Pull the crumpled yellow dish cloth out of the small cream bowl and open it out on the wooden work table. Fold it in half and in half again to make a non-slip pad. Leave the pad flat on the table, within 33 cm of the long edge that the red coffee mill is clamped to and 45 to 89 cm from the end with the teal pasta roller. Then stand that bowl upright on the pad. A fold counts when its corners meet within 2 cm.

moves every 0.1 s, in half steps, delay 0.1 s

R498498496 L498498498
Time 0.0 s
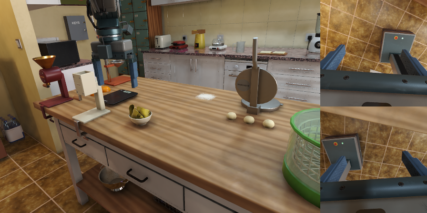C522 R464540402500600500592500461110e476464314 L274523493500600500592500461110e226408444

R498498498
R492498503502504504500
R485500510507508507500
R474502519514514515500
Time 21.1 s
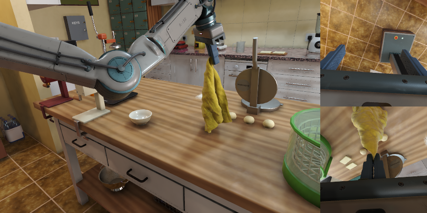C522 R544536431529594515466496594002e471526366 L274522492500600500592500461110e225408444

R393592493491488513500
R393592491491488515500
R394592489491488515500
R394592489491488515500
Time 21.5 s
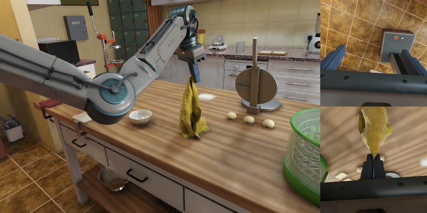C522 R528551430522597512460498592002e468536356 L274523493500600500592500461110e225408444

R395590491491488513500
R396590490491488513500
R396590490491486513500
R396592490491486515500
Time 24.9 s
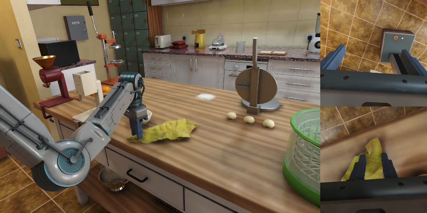C522 R471599425500600500440500580030e440567343 L274523493500600500592500461110e225408444

R562422516504512496500
R587418523505518493500
R601418526507520493500
R607418527507522493500
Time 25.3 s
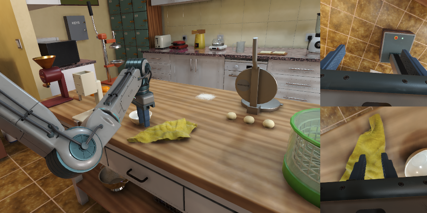C522 R481587428502600502445500584030e447561346 L274523493500600500592500461110e225408444

R609416527507522493500
R609414527507522491500
R609414527507522491500
R605416527507522491500
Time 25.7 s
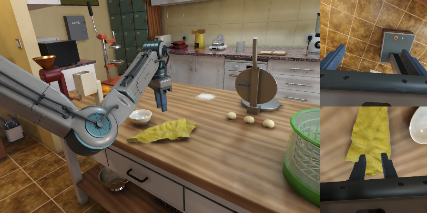C522 R499574433506600505456498590030e456552354 L274523493500600500592500461110e225408444

R599422526507522491500
R589430523505518493500
R568444519505514493500
R547460511504510496500
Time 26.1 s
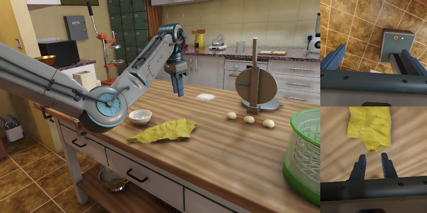C522 R515562438511599508467496594030e462544363 L274523493500600500592500461110e225408444

R525476506
R510488501
hold
hold
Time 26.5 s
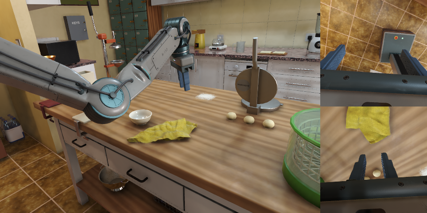C522 R520558439512599509470495595030e463540368 L274523493500600500592500461110e225408444

hold
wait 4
R497510494500508502540
R499528490498518504540
R500560482499536508540
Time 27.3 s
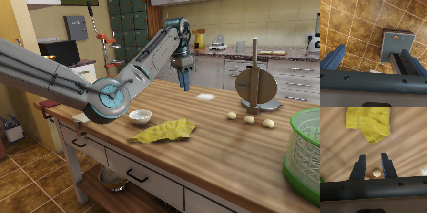C522 R520559439512599508472495596030e463540368 L274523493500600500592500461110e225408444

R502588476497552510540
R501610470495564515540
R503622468496572517529
R503622470496572517500
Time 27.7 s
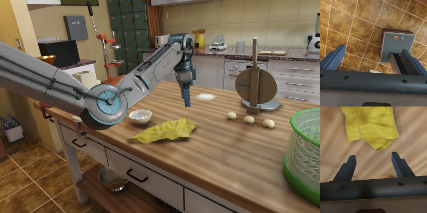C522 R520574435507600504500496600071e461543366 L274523493500600500592500461110e225408444

R501618472495566515500
R500604480497544510500
R499592486498524504500
R497574492
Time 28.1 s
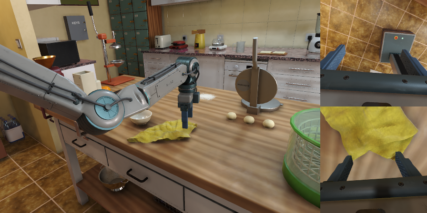C522 R521593431500600500533500594084e459546366 L274523493500600500592500461110e225408444

R498556496
R498532498
hold
hold
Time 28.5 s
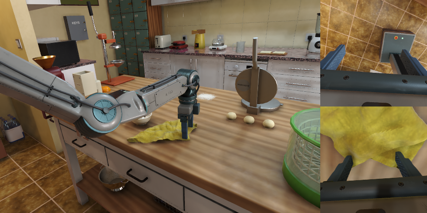C522 R521602431500600500536500593084e457549367 L274523493500600500592500461110e225408444

hold
R498498498
R498500498
R498502498
R500504498
R500506498
R500508500
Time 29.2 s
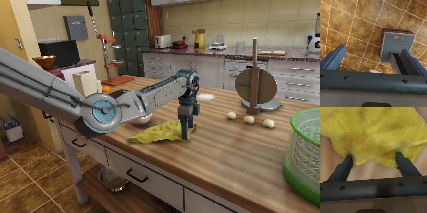C522 R521603431500600500535500593084e457549367 L274523493500600500592500461110e225408444

R500498498
hold
R500498498
hold
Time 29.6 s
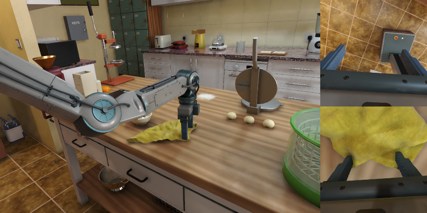C522 R521603431500600500535500594084e457549367 L274523493500600500592500461110e225408444

hold
hold
R502498498
R507502493
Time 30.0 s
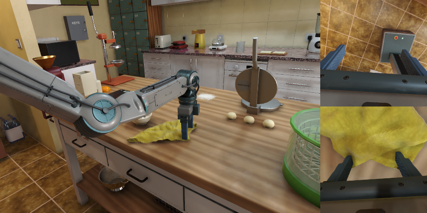C522 R521603431500600500535500593084e457549367 L274523493500600500592500461110e225408444

R519502486
R534502476
R547502467
R556502462
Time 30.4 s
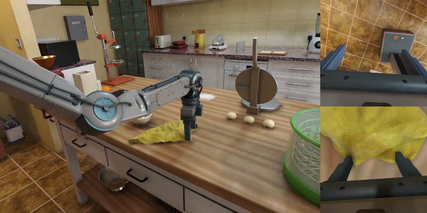C522 R524603429500600500536500593084e458548367 L274523493500600500592500461110e225408444

R560502460
R562502459
R560502460
R560502458
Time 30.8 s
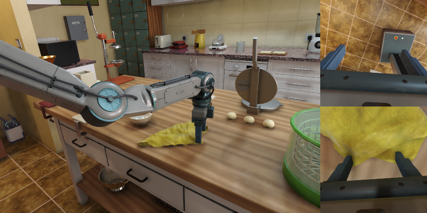C522 R534603423500600500536500593084e461542368 L274523493500600500592500461110e225408444

R558502460
R552502462
R539502472
R524502481
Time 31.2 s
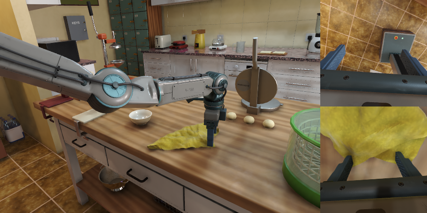C522 R543603417499600500536500593084e465535372 L274523493500600500592500461110e225408444

hold
hold
hold
hold
R500488498
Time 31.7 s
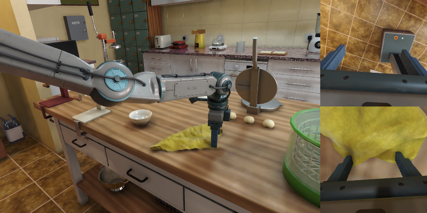C522 R545603416500600500536501593084e467531374 L274523493500600500592500461110e225408444

R500478496502498498500
R499462490502492498500
R498450480502480498500
R495450468502462500500
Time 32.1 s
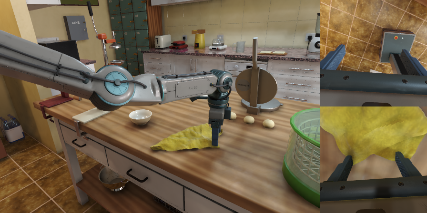C522 R545600415500600500534500594084e467533371 L275523493500600500592500461110e225408444

R492458459500444500500
R491468451500432500500
R491474449500430500500
R493480454500438500500
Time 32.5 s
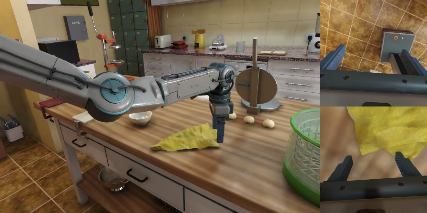C522 R545593409501600500504500600084e468535361 L274522493500600500592500461110e225408444

R494484462500452500500
R496488476500470500500
hold
hold
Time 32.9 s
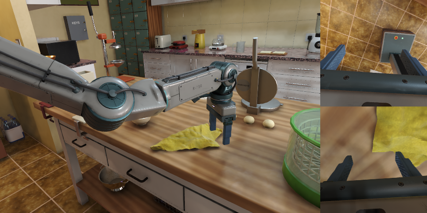C522 R544591403501600501478500597084e468536352 L274522492500600500592500461110e225408444

hold
hold
hold
R496514500500500500460
R496530502500500500460
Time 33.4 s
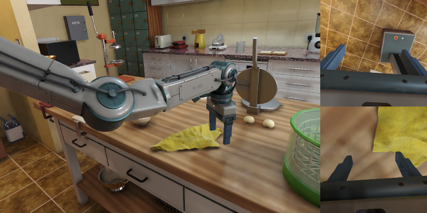C522 R544591403501600501477500597084e468536352 L274523493500600500592500461110e225408444

R496548504500500502460
R497552506500500502460
R498548504500502500472
R496540502
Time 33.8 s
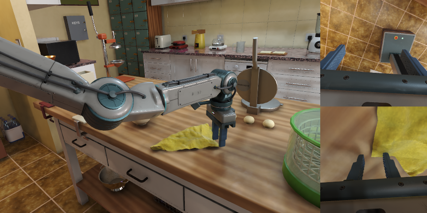C522 R544599404499600501477499597027e467537355 L274522493500600500592500461110e225408444

R498524498
hold
R498500498
hold
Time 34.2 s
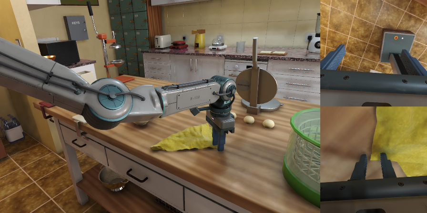C522 R544603404500600501477499597027e467538357 L274522493500600500592500461110e225408444

hold
hold
R498500498498500500474
hold
hold
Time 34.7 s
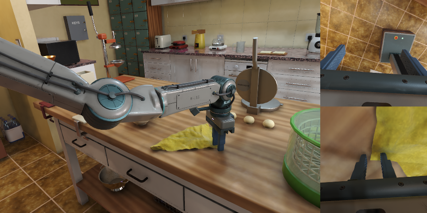C522 R544603404500600500477500597026e467538357 L274523493500600500592500461110e225408444

hold
hold
hold
hold
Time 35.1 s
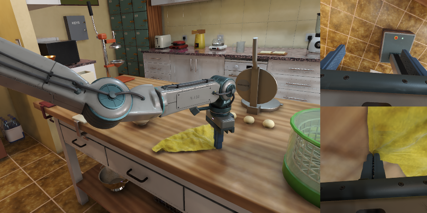C522 R544603404500600500477500597001e467538358 L274523493500600500592500461110e225408444

hold
R494486505
R491468511
R484438524
R479410534
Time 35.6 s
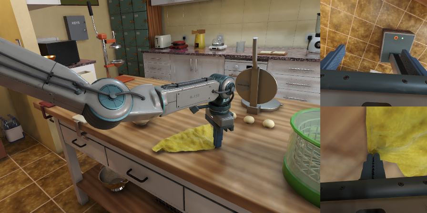C522 R544601405500600500477500597001e466538358 L274523493500600500592500461110e225408444

R473394547
R469390555
R461402570
R456418583
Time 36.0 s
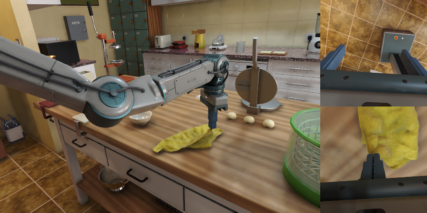C522 R540585413500600500477500597001e467537358 L274522492500600500592500461110e225408444

R449434596
R446446602
R444456606502502500500
R443468608
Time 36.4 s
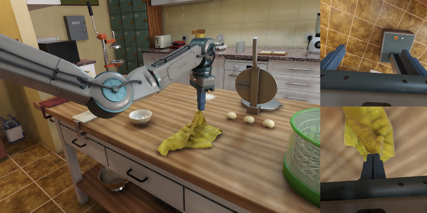C522 R532575428500600500477500597001e466536367 L274523493500600500592500461110e225408444

R444496606
R446524602500502500500
R448548598
R449562594500502500500
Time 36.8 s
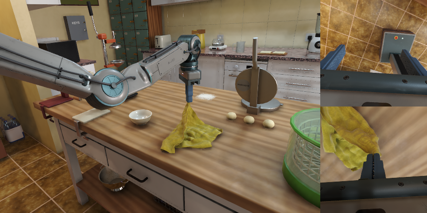C522 R523575446500600500479500598001e461537381 L274523493500600500592500461110e225408444

R451568591
R455570587
R460564576
R464558564504502498500
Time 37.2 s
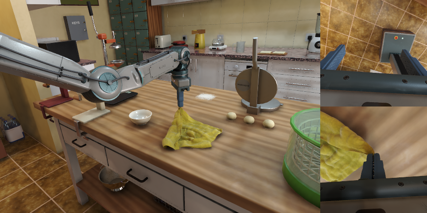C522 R516586461500600500479500598001e454537394 L274523493500600500592500461110e225408444

R469554553506502495500
R474552545505502493500
R478548538506500495500
R483540530506500495500
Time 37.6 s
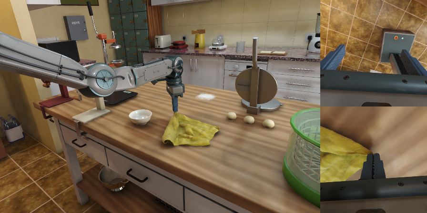C522 R511596470502600502480499598001e449536402 L274523493500600500592500461110e225408444

R486526520
hold
hold
hold
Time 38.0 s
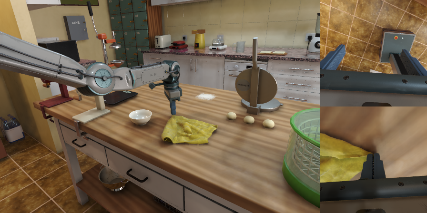C522 R509600474503600504480497598001e447535404 L274523493500600500592500461110e225408444

hold
hold
R500496498500500500525
hold
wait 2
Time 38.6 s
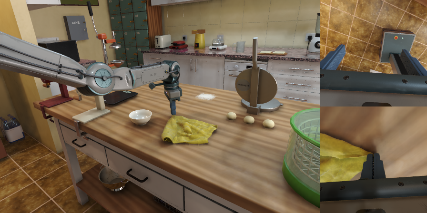C522 R509600474503600504480497598001e447535405 L274523493500600500592500461110e225408444

hold
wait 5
R498496498
R495494509
R492486517
